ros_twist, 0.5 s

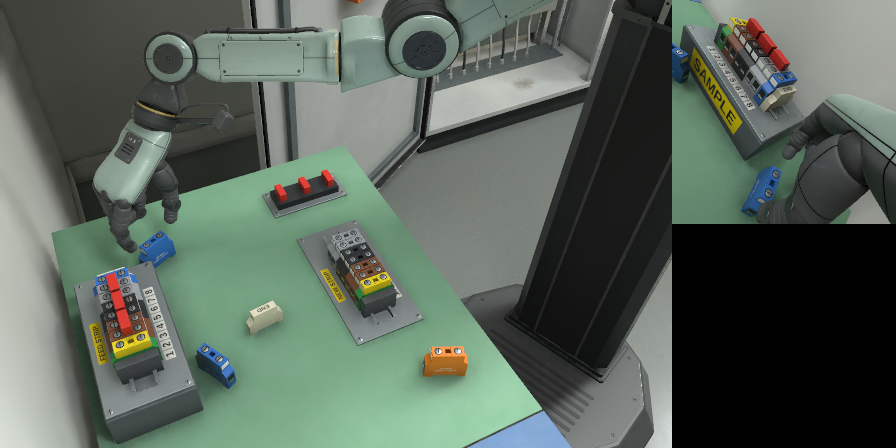R 675 -449 80, 0 0 -100, 100 10 0, 37, tips 20 18 149, 19 95 150, 8 53 89, -14 49 80. Base. Camera 975 227 794, -51 -48 -72, -69 73 0

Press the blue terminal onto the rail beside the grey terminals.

twist: {linear: {x: -0.002, y: -0.002, z: -0.033}, angular: {x: 0.00, y: 0.00, z: 0.00}}
gripper: {position: 0.029}
thumb: {thumb_x: 0.000, thumb_y: 0.006, thumb_z: -0.001}
index: {index_x: 0.000, index_y: -0.007, index_z: 0.001}
middle: {middle_x: 0.000, middle_y: 0.000, middle_z: 0.002}
ring: {ring_x: 0.002, ring_y: 0.000, ring_z: 0.000}
cmd_vel: {linear: {x: 0.000, y: 0.000}, angular: {z: 0.000}}
